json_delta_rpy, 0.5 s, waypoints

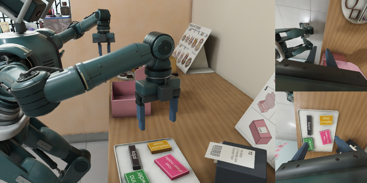R 492 -422 939, 0 1 -100, 93 36 0, 88. L 333 257 969, -2 -17 -98, 100 -9 0, 30. Base. Camera 386 -1012 1259, 8 93 -36, 99 -10 -3

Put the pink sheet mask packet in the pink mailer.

{"right": {"position": {"x": 28.8, "y": -36.9, "z": -40.4}, "rotation": {"roll": -0.7, "pitch": -0.6, "yaw": 1.3}}, "left": {"position": {"x": 0.1, "y": -0.2, "z": 0.3}}, "base": {"forward": -0.2, "left": 0.0, "turn_left": 0.0}}
